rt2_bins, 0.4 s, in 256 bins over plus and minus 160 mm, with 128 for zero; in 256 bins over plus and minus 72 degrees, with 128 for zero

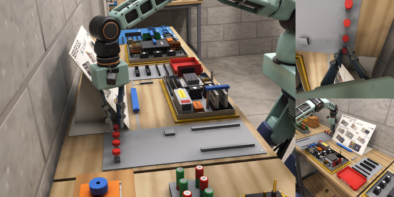R 669 171 50, 0 0 -100, 94 34 0, 20. Base. Camera 632 1080 511, -7 -92 -40, -99 10 -6

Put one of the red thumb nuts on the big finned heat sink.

0 127 128 135 128 128 128 232 128 128 128
